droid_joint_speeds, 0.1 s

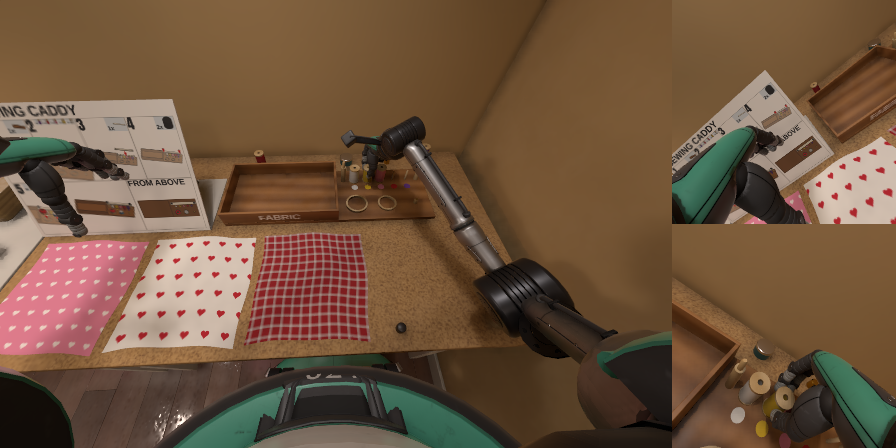R joints 40 16 -29 89 14 -73 30, 619 -116 855, 6 8 -99, 100 0 6, 21, tips 14 28 124, 24 63 126, 6 64 125, -10 43 56, -22 42 51. L joints -2 49 36 136 58 -99 16, 380 371 1020, 0 1 -100, -100 0 0, 96, tips 15 12 123, 21 -106 124, 4 -106 125, -13 -107 122, -28 -104 102. Torso joints 256. Base. Camera 125 -3 1297, 57 -2 -82, -4 -100 0

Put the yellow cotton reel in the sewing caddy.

[0.00, 0.00, 0.00, 0.00, 0.00, 0.00, 0.00, 0.94, -0.009, -0.062, 0.016, 0.008, 0.041, 0.014, 0.003, 0.023, 0.010, 0.000, 0.000, 0.000, 0.000, 0.000, 0.000, 0.00, 0.00, 0.00, 0.00, 0.00, 0.00, 0.00, 0.00, 0.000, 0.000, 0.000, 0.000, 0.000, 0.000, 0.000, 0.000, 0.000, 0.000, 0.000, 0.000, 0.000, 0.000, 0.000, 0.000, 0.000, 0.000, 0.00]
